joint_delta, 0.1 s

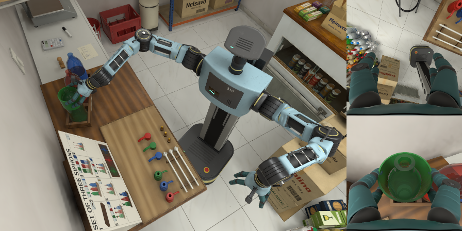R joints 117 70 -120 84 -129 59 -22, 621 -569 213, 61 -53 -59, -65 -76 0, 91, tips 19 -51 131, 19 56 131, -19 53 131, -19 -49 131. L joints 143 57 -126 89 116 -101 116, 465 346 290, 0 0 -100, 0 -100 0, 112, tips 19 66 131, 19 -66 131, -19 -66 131, -19 66 131. Torso joints 686. Base. Camera 867 230 1165, -45 -31 -84, -64 76 7

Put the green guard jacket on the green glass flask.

R439499485501452452569485t500534497i500445491m500447491r500551489 B500500500
